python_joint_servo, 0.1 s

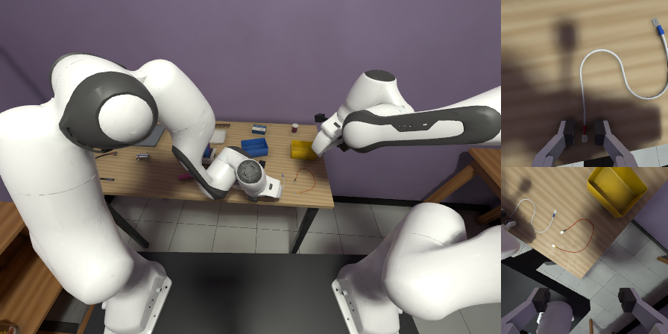R joints 49 -33 -40 157 -24 44 -185, 442 -276 208, 12 11 -99, 55 -83 -2, 80. L joints 33 21 11 136 -87 15 112, 389 -22 15, 39 -11 -91, -26 -96 0, 22. Camera -86 1 711, 65 1 -76, 1 -100 0
right.servo_j([0.857, -0.583, -0.704, 2.739, -0.417, 0.765, -3.225])
right.gripper.move(0.080)
left.servo_j([0.577, 0.370, 0.196, 2.381, -1.520, 0.259, 1.949])
left.gripper.move(0.022)

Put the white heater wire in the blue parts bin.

left.gripper.move(0.000)
